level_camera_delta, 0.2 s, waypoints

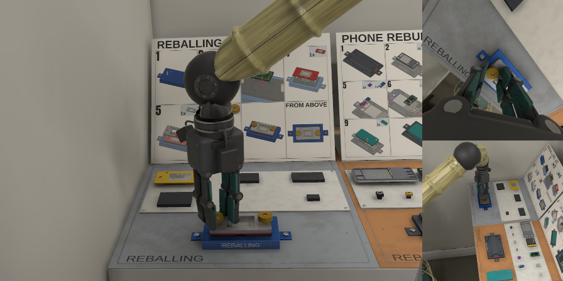R -7 437 763, 0 100 0, 89 0 46, 29. Camera 487, -2 37 93, 100 4 0

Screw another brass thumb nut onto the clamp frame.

R497500505501501500499
